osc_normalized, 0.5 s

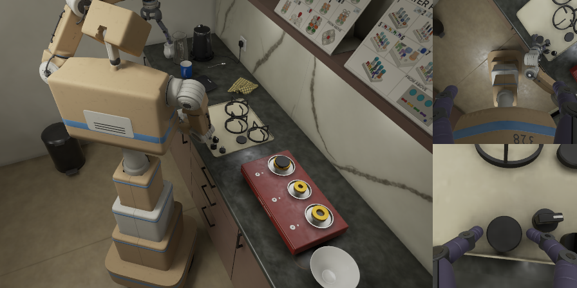R 394 -253 23, 38 -43 -82, -75 -67 0, 59, tips 0 -38 146, 0 37 146. L 347 -13 598, 0 0 -100, 0 -100 0, 126, tips 0 75 146, 0 -74 147. Base. Camera -925 -585 1333, 68 14 -72, 23 -97 3

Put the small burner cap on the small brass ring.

[0.003, -0.001, -0.019, 0.017, 0.006, -0.005, 0.20, 0.000, 0.033, 0.000, 0.000, -0.035, 0.001, 0.000, 0.002, 0.000, 0.000, 0.000, 0.000, -1.00, 0.000, 0.000, 0.000, 0.000, 0.000, 0.000, 0.000, 0.000, 0.000]
